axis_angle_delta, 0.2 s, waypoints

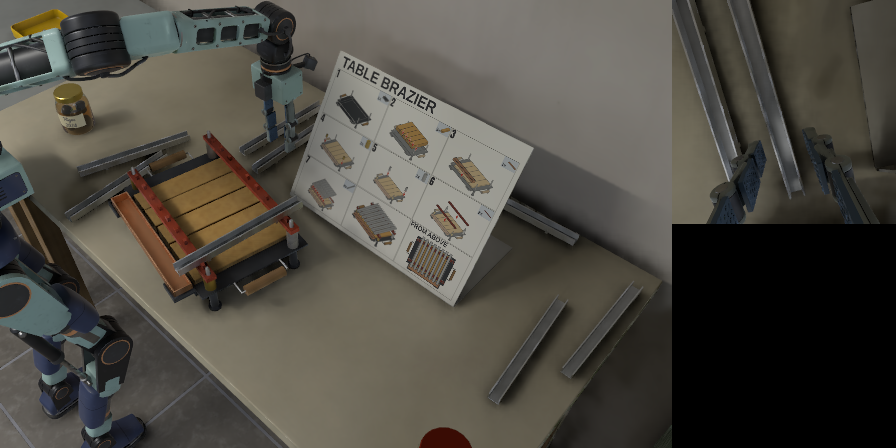R 577 -314 60, 0 0 -100, 2 -100 0, 45. Base. Camera -168 -1172 963, 51 47 -72, 68 -73 1

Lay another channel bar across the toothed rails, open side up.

position: 0.3 0.0 0.0
base: 0.0 0.0 0.0
